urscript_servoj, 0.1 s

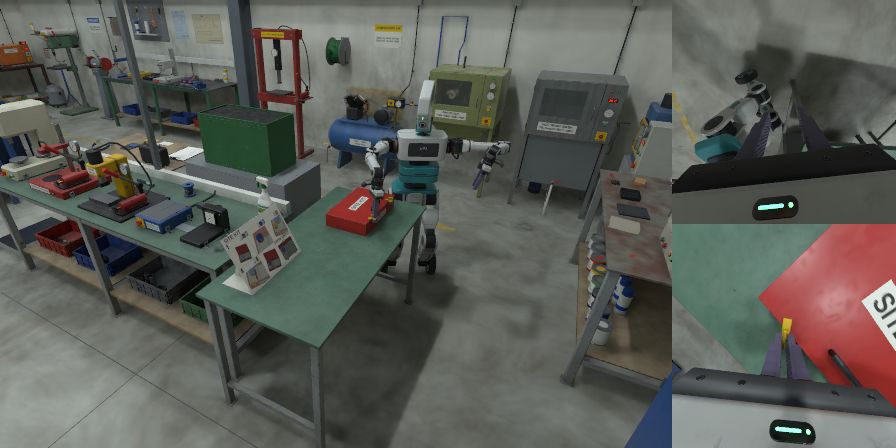R joints 97 26 -101 35 -83 85 -96, 664 -344 108, 11 -3 -99, -96 -24 -10, 10. L joints 95 86 -81 120 -67 94 -63, 329 322 150, -5 -29 -95, 99 -17 0, 50. Torso joints 322. Base. Camera 2701 -496 1219, -87 -3 -50, -3 100 0
servoj([1.6924, 0.4517, -1.7566, 0.6055, -1.4509, 1.4796, -1.6683]) # right
rq_move(236) # right
servoj([1.6651, 1.5055, -1.4212, 2.0992, -1.1674, 1.6433, -1.0927]) # left
rq_move(156) # left
set_torso([0.322])
set_base([0.000, 0.000, 0.0000])

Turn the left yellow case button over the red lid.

servoj([1.6931, 0.4638, -1.7503, 0.6160, -1.4404, 1.4709, -1.2469]) # right
rq_move(242) # right
set_base([0.000, 0.000, -0.0001])
